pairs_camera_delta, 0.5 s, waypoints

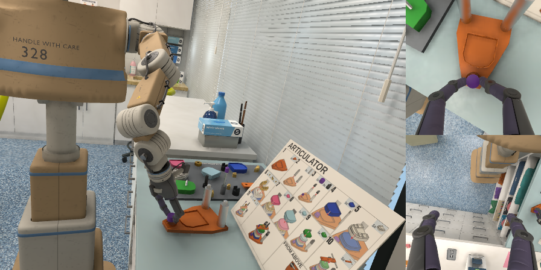R -561 -205 644, -15 94 30, 93 3 36, 126, tips 0 -74 146, 0 74 147. L -87 224 810, 13 83 54, 68 32 -66, 19, tips 0 17 145, 0 -18 146. Base. Camera 509, 15 -94 -30

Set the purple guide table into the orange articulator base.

R: position x=+0 y=+0 z=+0 | L: position x=+1 y=-1 z=+2 grip=-15 thumb thumb_x=+0 thumb_y=-20 thumb_z=-9 index index_x=+0 index_y=+31 index_z=-15 | base forward=+0 left=+0 turn_left=+0.0
